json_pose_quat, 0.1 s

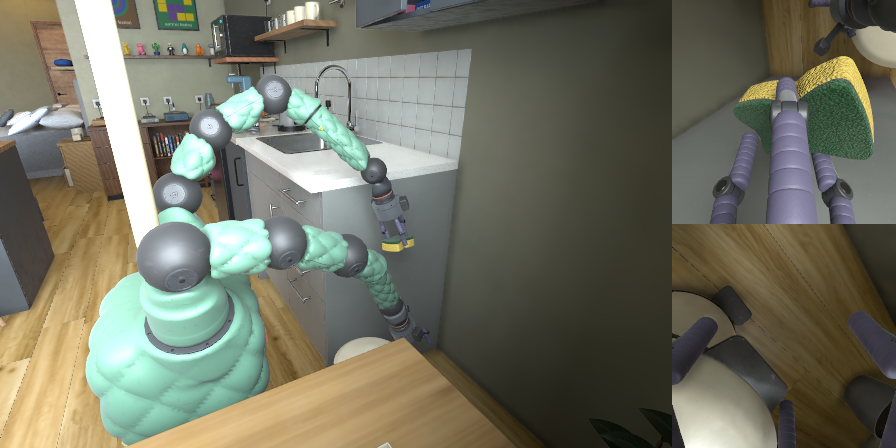R 678 17 358, 43 -2 -90, 90 -4 43, 102. L 657 121 739, 37 -7 -93, -84 -46 -30, 52. Camera 90 -777 1227, 33 86 -38, 93 -37 -2
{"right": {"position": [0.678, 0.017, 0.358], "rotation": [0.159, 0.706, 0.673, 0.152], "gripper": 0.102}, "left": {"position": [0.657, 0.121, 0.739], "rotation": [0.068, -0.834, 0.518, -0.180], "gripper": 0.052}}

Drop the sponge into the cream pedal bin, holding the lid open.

{"right": {"position": [0.680, 0.017, 0.354], "rotation": [0.160, 0.706, 0.673, 0.154]}, "left": {"gripper": 0.050}}
